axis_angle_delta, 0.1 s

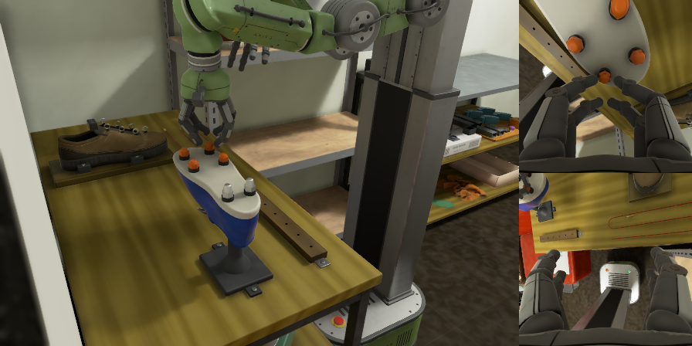R 344 -164 268, 37 32 -87, 0 -94 -34, 126, tips 18 -74 147, 18 74 147, -18 74 147, -18 -74 147. L 577 131 202, -9 -15 -99, 83 -56 1, 22, tips 18 19 147, 18 -19 147, -18 -11 143, -18 11 143. Base. Camera 872 879 538, -43 -77 -47, -88 47 2

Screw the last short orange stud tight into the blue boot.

right position: 0.0 0.0 0.0; rotation: -0.98 -0.13 -0.11 0.1
left position: 0.8 -0.3 0.0; rotation: 0.00 0.01 1.00 29.1; gripper: 2.3; thumb: 0.0 0.1 0.0; index: 0.0 -0.1 -0.1; middle: 0.0 -0.7 0.3; ring: 0.0 0.7 0.3
